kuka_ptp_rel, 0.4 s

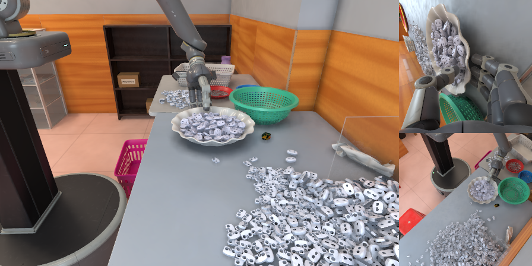R joints -15 61 5 88 -82 72 -55, 659 -8 49, 13 -72 -68, -12 67 -73, 23, tips 0 -25 176, 30 21 178, 0 21 178, -30 21 178. Torso joints 713. Camera 614 -836 382, 3 89 -46, 100 -3 0

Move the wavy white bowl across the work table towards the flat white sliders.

PTP_REL {A1 -1.70, A2 1.93, A3 -1.62, A4 -1.16, A5 -1.25, A6 1.66, A7 1.02}
GRIP(8.3)
SET_thumb({thumb_x 0.0, thumb_y 5.5, thumb_z 0.0})
SET_index({index_x 0.0, index_y -5.8, index_z 0.0})
SET_middle({middle_x 0.0, middle_y -5.7, middle_z 0.1})
SET_ring({ring_x 0.0, ring_y -5.8, ring_z 0.0})
